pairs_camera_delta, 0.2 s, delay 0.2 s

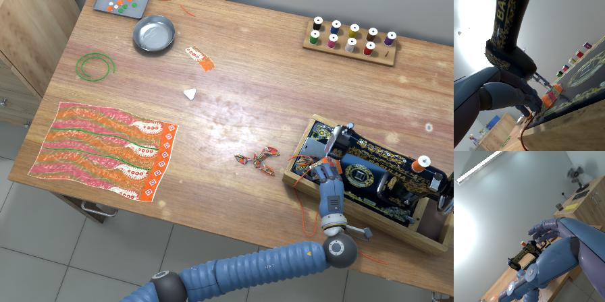R 290 447 725, -38 -84 38, 93 -36 11, 116, tips 15 -27 139, 23 111 142, 6 111 142, -11 111 137. L 266 64 1286, -14 -45 88, -1 89 45, 0, tips 15 -40 143, 23 -46 142, 6 -44 143, -10 -42 138. Camera 1337, -2 -34 -94

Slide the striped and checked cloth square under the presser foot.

R: position x=+0 y=+0 z=+0 rotation rx=-0.1 ry=+0.1 rz=+0.0 | L: position x=+2 y=-5 z=+1 rotation rx=+1.5 ry=-0.6 rz=+1.0 thumb thumb_x=+1 thumb_y=-10 thumb_z=-1 index index_x=-2 index_y=+7 index_z=-3 middle middle_x=+0 middle_y=+4 middle_z=-2 ring ring_x=+0 ring_y=-1 ring_z=+0
